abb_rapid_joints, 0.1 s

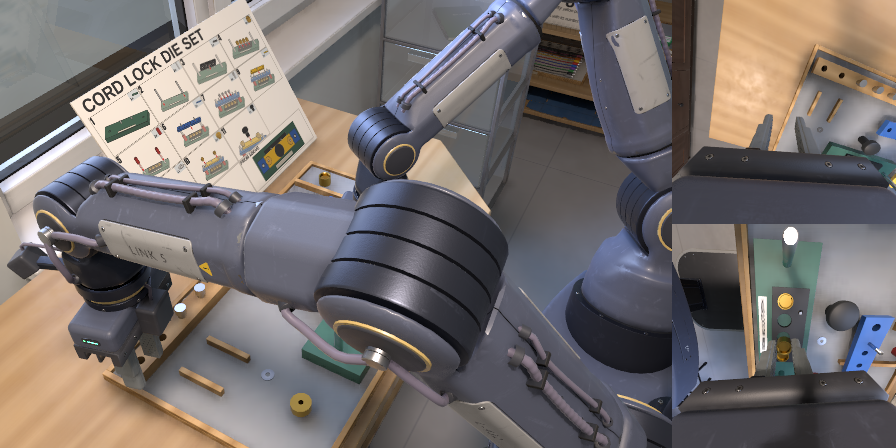R joints -20 35 15 106 -31 56 -42, 395 -19 79, 0 0 -100, 99 12 0, 21. L joints 4 30 2 76 -22 75 18, 530 293 161, 0 0 -100, 24 -97 0, 32. Torso joints 425. Base. Camera 147 561 740, 35 -65 -67, -88 -47 0
T_ROB_R: MoveAbsJ [-20.5,35.4,14.9,105.6,-30.9,55.6,-42.4], vmax, fine, tool0;
T_ROB_R: g_MoveTo 20.8;
T_ROB_L: MoveAbsJ [3.9,29.8,2.1,75.9,-22.0,74.7,17.9], vmax, fine, tool0;
T_ROB_L: g_MoveTo 31.9;
Set_torso [424.9];
Set_base [0.0,0.0,0.0];

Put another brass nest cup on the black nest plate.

T_ROB_R: MoveAbsJ [-20.4,35.7,14.7,106.0,-31.2,55.0,-42.1], vmax, fine, tool0;
T_ROB_R: g_MoveTo 0.0;
Set_base [0.2,0.2,0.0];
